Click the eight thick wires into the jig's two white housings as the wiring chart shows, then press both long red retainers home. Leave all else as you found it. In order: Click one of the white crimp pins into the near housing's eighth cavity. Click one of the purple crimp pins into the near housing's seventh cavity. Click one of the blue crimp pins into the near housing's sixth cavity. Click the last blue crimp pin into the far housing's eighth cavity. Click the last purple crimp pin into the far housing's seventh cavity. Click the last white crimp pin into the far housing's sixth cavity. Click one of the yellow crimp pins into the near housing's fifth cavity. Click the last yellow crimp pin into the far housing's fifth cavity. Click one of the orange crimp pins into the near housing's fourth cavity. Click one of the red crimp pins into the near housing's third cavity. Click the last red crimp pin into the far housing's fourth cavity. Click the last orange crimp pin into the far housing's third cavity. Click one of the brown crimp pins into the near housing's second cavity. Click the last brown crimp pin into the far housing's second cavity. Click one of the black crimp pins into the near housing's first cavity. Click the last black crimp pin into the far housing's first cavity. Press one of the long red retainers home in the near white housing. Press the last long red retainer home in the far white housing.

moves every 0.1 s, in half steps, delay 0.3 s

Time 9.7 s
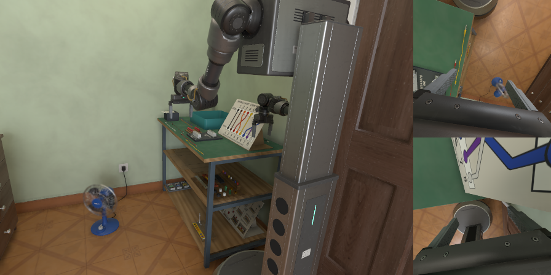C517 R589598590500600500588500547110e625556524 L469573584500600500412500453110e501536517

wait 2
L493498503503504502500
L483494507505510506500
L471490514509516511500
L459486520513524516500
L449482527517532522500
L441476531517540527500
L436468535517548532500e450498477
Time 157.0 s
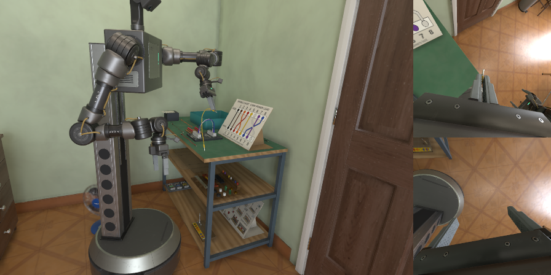C517 R455621500510598480552478418110e377575495 L516558578528590468473475407005e515479655

L496496534496400547500e493498527
L493500534494398540500e492518549
L494506535491398533500e488524551
L497512535491398526500
L498518533492400519500
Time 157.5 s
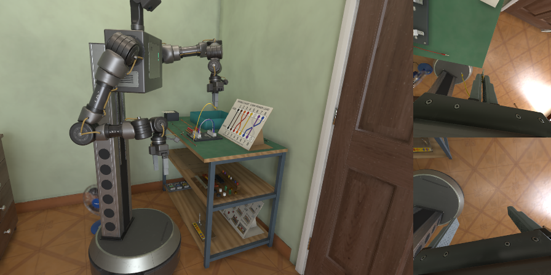C517 R455621500510598480552478418110e377575494 L516555585502598480562483423005e514474659

L498526530492404514500
L496536529493412510500
L495546528495428507500
L488548531498442503500e491532526
Re500500493 L479540537499450502500e489522526
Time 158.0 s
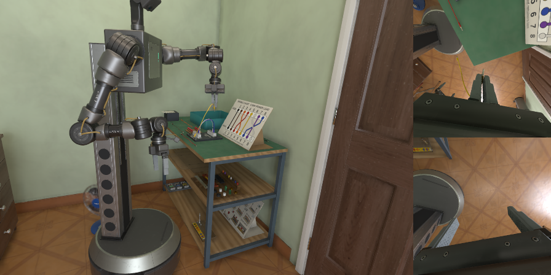C517 R455621500510598480552478418110e377575494 L516560593503596474600496500005e511483671

L473534537499462502500
L471540534499476502500
L471544531502490501500
L467532533503500502500
L465516532
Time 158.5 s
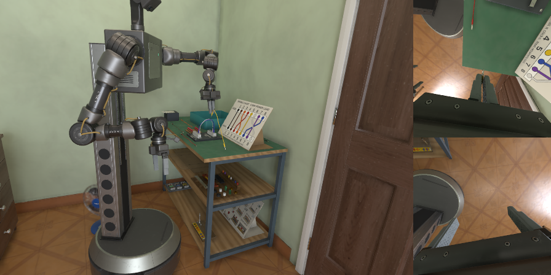C517 R455620500510598480552478418110e377575494 L512570602512596475590499543005e508491678

L469504527
L476498520
L487498511
hold
hold
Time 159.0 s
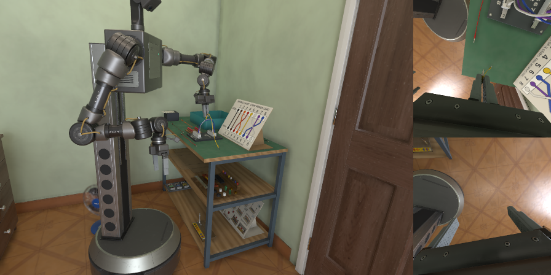C517 R455620500510598480552478418110e377575494 L504576609512597477590500545005e505494683

hold
L474502499498500499500
L444506499493500503500
L418512508482496519500
L412520521470492535500
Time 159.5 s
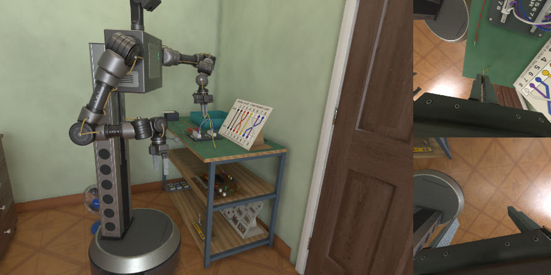C517 R455621500510598480552478418110e377575494 L503576610512597477589500545005e505494684

L431530549468492531500
L460542577472496515500e355538635
L483548593483502490500e353520614
L493550593492508470500
L492548590500512456500
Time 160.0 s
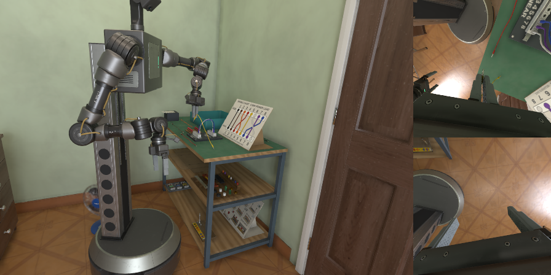C517 R455621500510598480552478418110e377575494 L485581616496592460586524546005e484505707

L491546592499512450500
L494546594490510456500
L504546594479506468500
L530544578471500482500
L552538552469496495500
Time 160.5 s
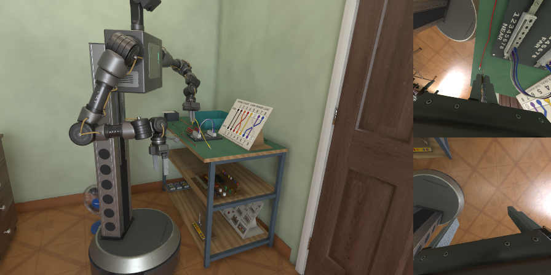C517 R455621500510598480552478418110e377575494 L482593639518587453593501538005e448505726

L549534528479496502500
L532530513490498503500
L513518506
L502506501
hold
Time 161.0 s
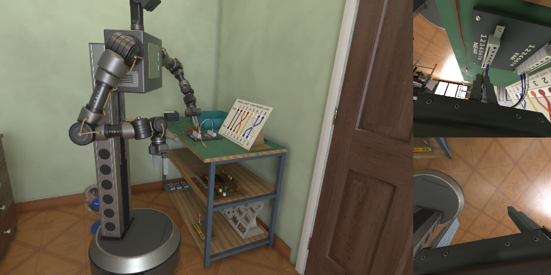C517 R455621500510598480552478418110e377575494 L491603654526573437592500538005e443505727

hold
hold
L502504501
L502508501
L500512500
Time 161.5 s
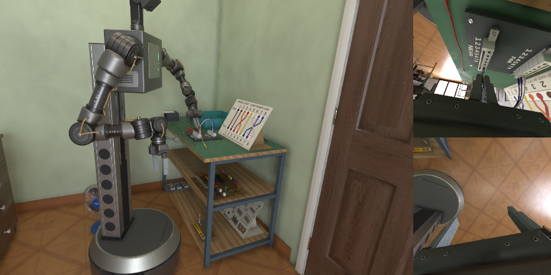C517 R455621500510598480552478418110e377575494 L491605654526573437592500538005e443506727

L501512498
L501510498
L500510500
L500510500
L498508499
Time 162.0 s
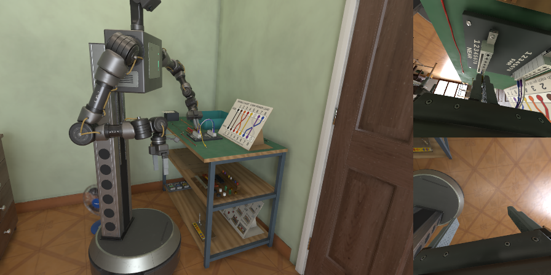C517 R455620500510598480552478418110e377575494 L492607654526573437592500538005e445508726

hold
hold
L500502500
hold
hold
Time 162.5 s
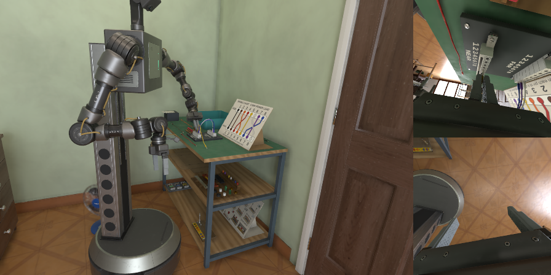C517 R455620500510598480552478418110e377575494 L492609654526573437592500538005e445509726

L500504500
L500508500
L500512500
L499514502
L499514502
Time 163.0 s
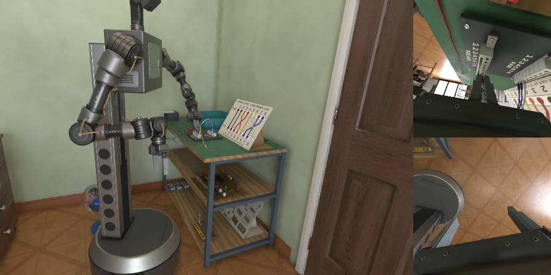C517 R455620500510598480552478418110e377575494 L492609654526573437592500538005e445509726

L498518503
L497520505
L497522505
L497522505
hold
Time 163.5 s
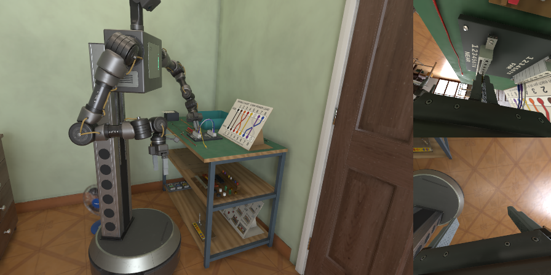C517 R455621500510598480552478418110e377574493 L492610654527572436592499538005e445510726

hold
L500506500502500501500
L503502500500500500510
L503502500499500502509
hold
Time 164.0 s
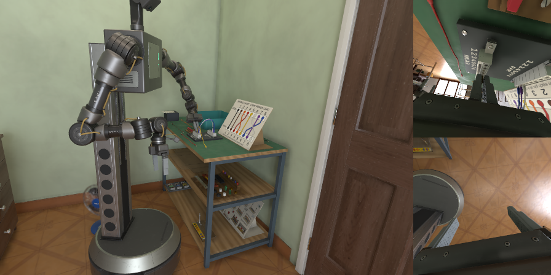C517 R455621500510598480552478418110e377575494 L492612654527572436592500538005e446511726

hold
L499494502
L491478516
L488454531501502498500
L487420532502504497500
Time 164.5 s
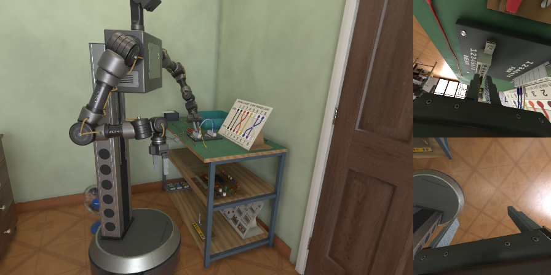C517 R455620500510598480552478418110e377575494 L492612654526572435592500538014e446511726

L491394520504510491500
L503388492516534474500
L518394464529558456503
L527408445537576445500
L530420438538580443500
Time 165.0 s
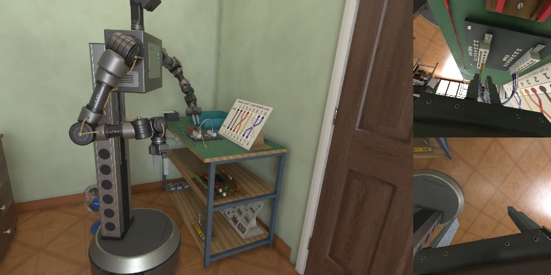C517 R455620500510598480552478418110e377575494 L490594660527572436594495534014e435497730

L530436430537582445500
L530448423537584445500e586514483
L531466414535586447500
L533482408533586450500
L529504408534590453500
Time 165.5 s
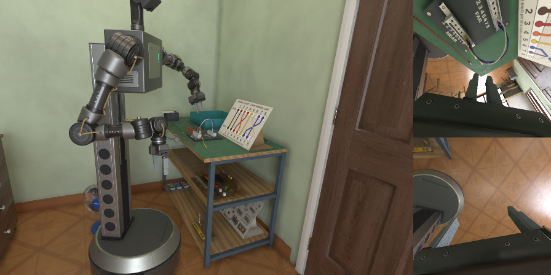C517 R455620500510598480552478418110e377575494 L496574646523580444579452463017e445497728

L526522415534590453503
L520544431532590454500
L515564442530590458500
L509578450529592459500e571548431
L506586453528594461500e561548435
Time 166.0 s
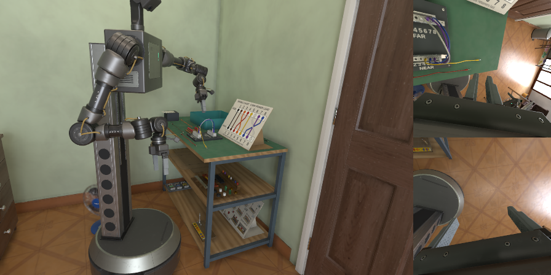C517 R455621500510598480552478418110e377574494 L503573624518586452504451413018e475504713

L507588456528596461500
L505588459527592465500
L504582463523578472503
L501578471517560480500
L501564481509536487500
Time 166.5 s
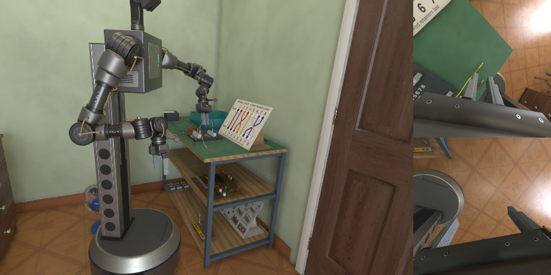C517 R455620500510598480552478418110e377575494 L505594611514591462425484436020e490517696

L501548491
L502524497
L500508500500500500500
hold
hold
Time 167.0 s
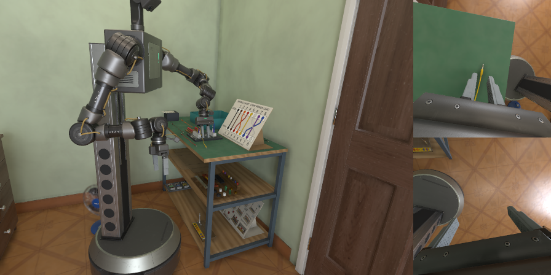C517 R455620500510598480552478418110e377575494 L506610606512593467406500466023e492527689

hold
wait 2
L501518496483500496500
L501534491471500489500
L502544494469498488500
L503536492477498491500
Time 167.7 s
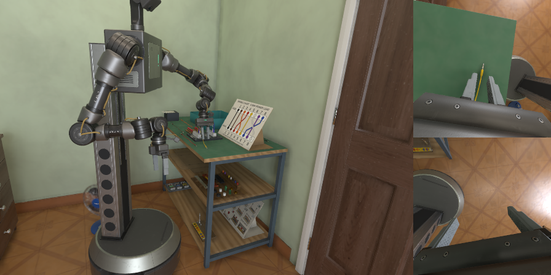C517 R455621500510598480552478418110e377575494 L506611605513592463406500467023e491528690

L504528491486498495500
L504520491
L503514492498500499500
L501512496498500499477
L500506497
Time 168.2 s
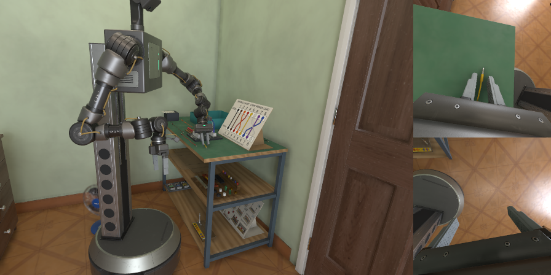C517 R455620500510598480552478418110e377575494 L507620603518584449406499465023e480536695

L500502500500500500500
hold
L501500498
hold
hold
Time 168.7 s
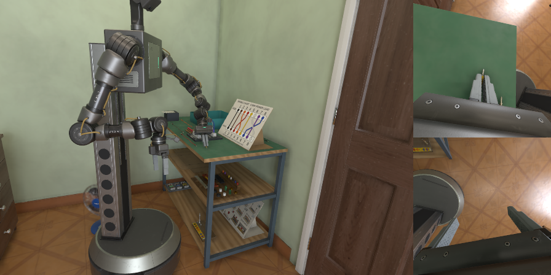C517 R455620500510598480552478418110e377575494 L507622603519584448406500466005e480537695

hold
L497474510495488507500
L495446521492472514500
L491422530484452518500e473460552
L486410537476436520500e455456564
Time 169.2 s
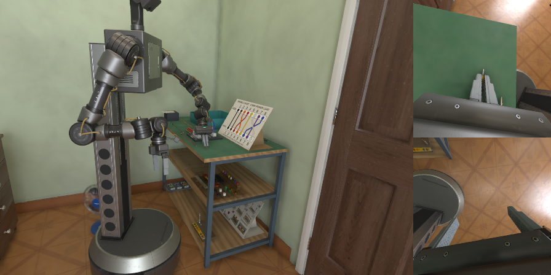C517 R455621500510598480552478418110e377575494 L507620603519583448407498463005e480536696

L483404542469426522500
L482406549466420527500
L488412558466416534500
L492418570464412541500
L500430583466408544500
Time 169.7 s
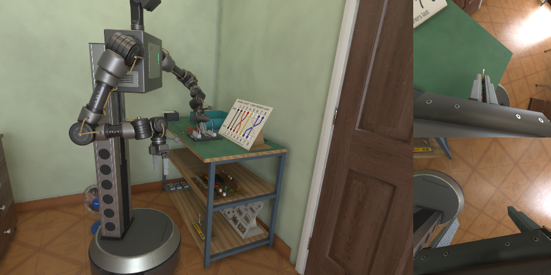C517 R455620500510598480552478418110e377575494 L504598613533577446442471424005e468526711

L506442595468406546500
L510456603468406548500
L515464606468406548500
L518476609466406547500
L521488608466406547500
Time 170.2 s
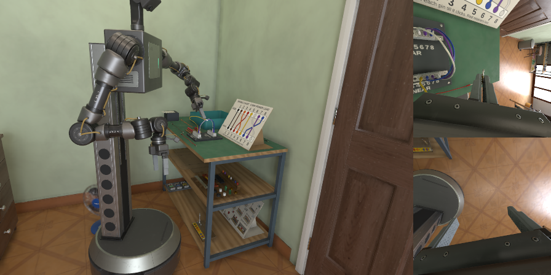C517 R455620500510598480552478418110e377575494 L504581634544577455526441424005e453508724

L525502606462406547500
L529516601459408544500
L531534588455412542500
L529548572451418538500
L524564542447430536500
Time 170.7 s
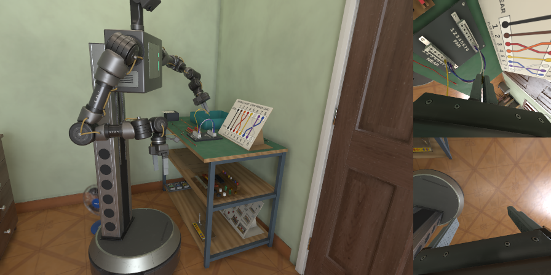C517 R455620500510598480552478418110e377575494 L509579661543583465587451492005e441497729

L519578511444442531500
L515580479449466523500e536544487
L511576464458486514500
L509558470475496507500
L504542483
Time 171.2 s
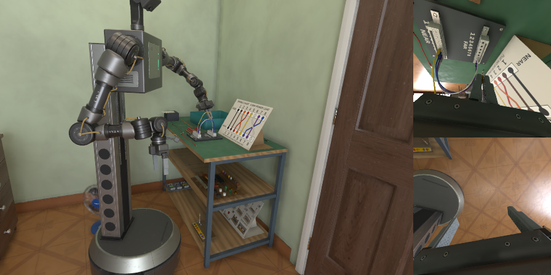C517 R455620500510598480552478418110e377575494 L515596669540578451583491555005e444503727

L502520494498500499500
hold
hold
L500500500
hold
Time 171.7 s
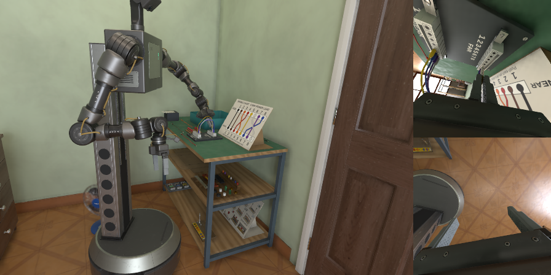C517 R455620500510598480552478418110e377575494 L517605665539573443582500557005e449510725

L500502500
L500506500
L500510500502500501500
L500512500
L500512500
L500510500
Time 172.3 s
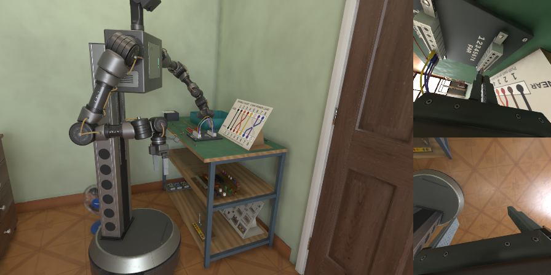C517 R455620500510598480552478418110e377575494 L517606665539573444582500557005e449511725

L500510500
L500508500
L500506500
L500504500
hold
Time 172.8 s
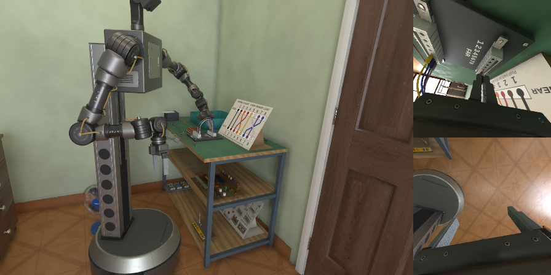C517 R455620500510598480552478418110e377575494 L517609665538573444583500556005e450512724

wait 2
L500506500
L500510500
L499514502
L499516502
L498516503
